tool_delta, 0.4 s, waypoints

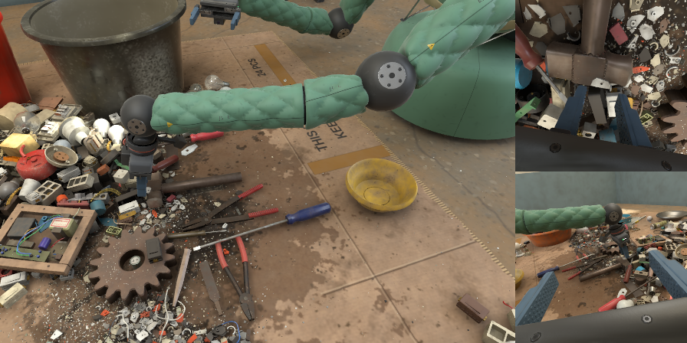R -141 416 1065, -14 7 -99, -99 -8 14, 110. L -300 640 620, -23 97 -4, 14 0 -99, 36. Camera 700, -1 69 72, 100 2 0

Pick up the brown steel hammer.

R500500500500500500500 L501499511500500500496
